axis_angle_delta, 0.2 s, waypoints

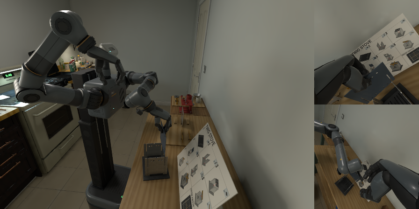R 338 -388 541, 1 4 -100, 80 60 3, 28, tips 16 24 123, 26 69 124, 6 69 125, -15 69 121. L 523 -247 257, 8 2 -100, -95 -28 -9, 0, tips 17 -39 123, 24 -52 125, 6 -51 124, -13 -49 121. Camera 667 -893 710, -25 87 -42, 96 28 2

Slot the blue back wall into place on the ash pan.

right position: 0.0 0.1 0.0; gripper: 2.8; thumb: 0.1 0.0 0.0; index: 0.0 -0.1 0.0; middle: 0.0 0.0 0.0; ring: 0.0 0.0 0.0
left position: 0.2 0.3 -0.8; rotation: -0.77 -0.60 -0.21 1.1; gripper: 0.1; thumb: 0.4 -3.0 -1.5; index: -0.2 1.9 -0.9; middle: 0.0 0.5 -0.2; ring: 0.0 0.5 -0.3
